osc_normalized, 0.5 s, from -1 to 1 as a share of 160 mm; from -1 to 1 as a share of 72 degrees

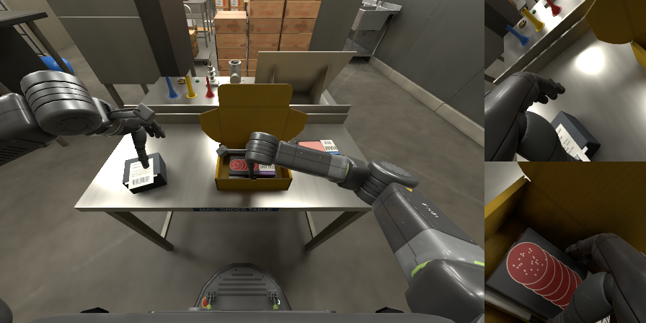R 481 -33 49, 0 -1 -100, 100 0 0, 96, tips 15 -12 123, 21 105 125, 4 106 125, -12 106 122, -28 102 103. L 421 253 201, 0 0 -100, -100 0 0, 96, tips 15 12 123, 21 -106 124, 4 -106 125, -13 -107 122, -28 -104 102. Base. Head 0 47. Camera 96 2 528, 65 0 -76, 0 -100 0

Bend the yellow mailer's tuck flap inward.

[-0.025, -0.021, 0.218, 0.000, 0.000, 0.000, -1.00, 0.000, 0.000, 0.000, 0.000, 0.000, 0.000, 0.000, 0.000, 0.000, 0.000, 0.000, 0.000, 0.000, 0.000, 0.000, 0.000, 0.000, 0.000, 0.000, 0.000, 0.000, -0.99, 0.000, 0.000, 0.000, 0.000, 0.000, 0.000, 0.000, 0.000, 0.000, 0.000, 0.000, 0.000, 0.000, 0.000, 0.000, 0.000, 0.000, 0.000, 0.000, 0.000]
